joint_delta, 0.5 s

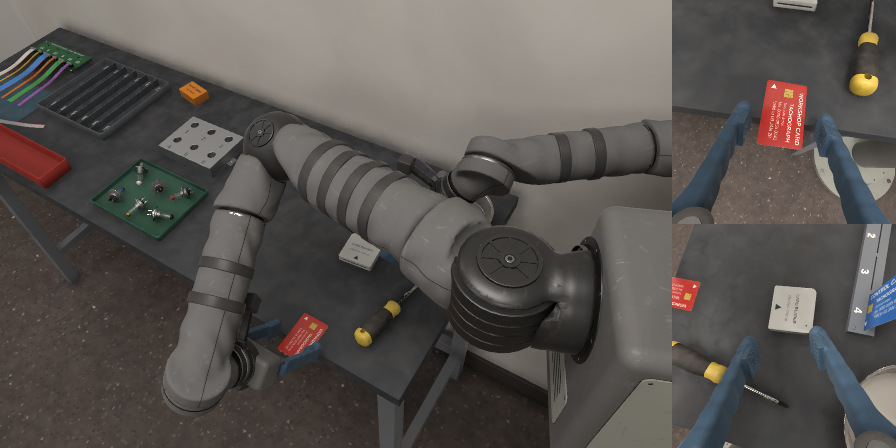R joints 80 -21 -96 82 -125 61 1, 316 394 79, 0 58 -82, 100 0 -1, 56. L joints 92 53 117 119 40 137 112, 107 542 30, 65 -25 -72, -37 -93 0, 70. Camera -304 311 868, 62 19 -76, 20 -98 -8

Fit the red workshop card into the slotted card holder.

R500500500499500500500500 L498502498498499500500500
